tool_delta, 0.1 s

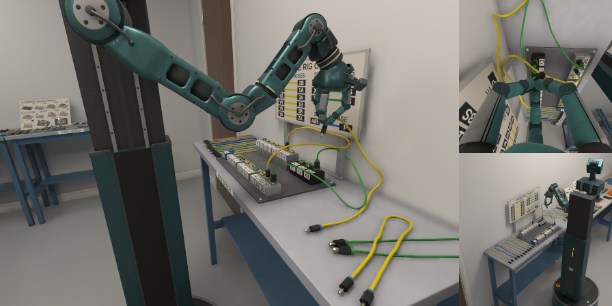R 272 126 672, 1 97 22, -98 -3 17, 3, tips 0 -10 151, 6 4 149, -10 6 152. Base. Camera 1230, -2 30 95, 100 6 0

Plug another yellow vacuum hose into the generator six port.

R467520509507487490497t500503499i499499499m506497497 B500500500
